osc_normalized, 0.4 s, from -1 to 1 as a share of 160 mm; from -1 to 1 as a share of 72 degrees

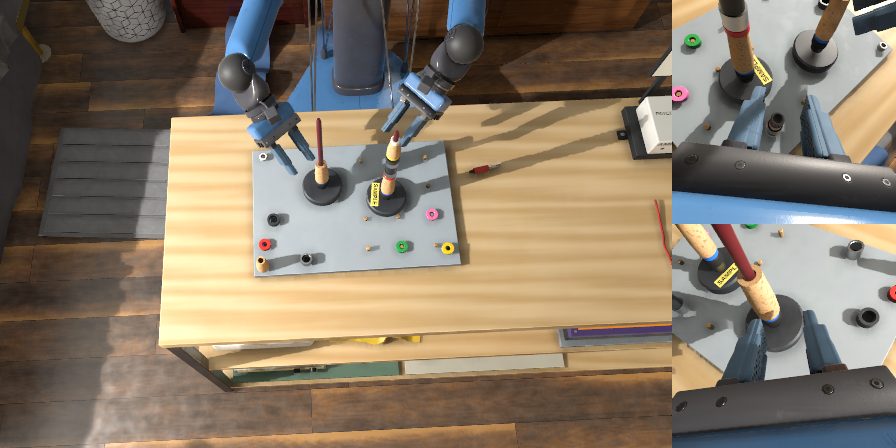R 510 -183 100, 59 50 -64, 65 -76 0, 39. L 470 23 129, 50 -59 -64, -76 -65 0, 37. Base. Camera 1129 -135 1290, -37 2 -93, 5 100 0

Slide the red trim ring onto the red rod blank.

[0.385, -0.336, -0.050, -0.003, 0.003, -0.122, 0.18, 0.001, -0.001, -0.002, 0.000, 0.000, 0.000, 0.20, 0.000, 0.000, 0.000]
